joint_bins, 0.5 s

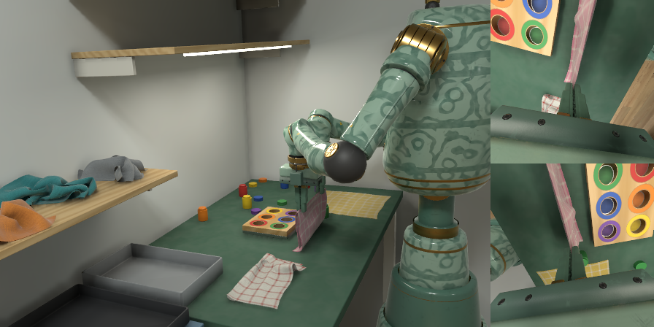R joints 25 -3 -51 93 141 141 91, 341 23 120, 0 0 -100, 100 -1 0, 2. L joints 27 40 -52 115 84 -118 5, 341 199 120, 0 0 -100, -100 1 0, 2. Torso joints 459. Base. Camera -101 1443 579, 43 -87 -24, -90 -43 -5

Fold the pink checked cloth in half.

104 131 124 135 125 109 141 0 106 132 124 135 100 147 123 0 128 128 128 128
